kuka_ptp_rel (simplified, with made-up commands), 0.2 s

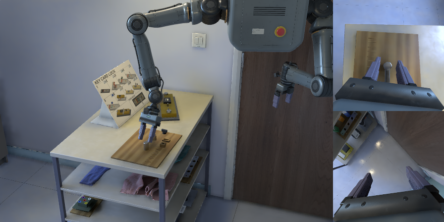R joints -34 6 -20 123 34 -82 127, 235 -176 107, 9 7 -99, 63 -78 1, 94. L joints -41 84 -57 104 -21 -32 70, -148 540 70, -44 23 -87, 46 89 0, 45. Torso joints 608. Base. Camera -1853 307 1040, 90 7 -43, 7 -100 -1

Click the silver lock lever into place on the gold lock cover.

L: PTP_REL {A1 0.95, A2 -1.65, A3 0.55, A4 -1.69, A5 -1.91, A6 0.14, A7 -0.41}
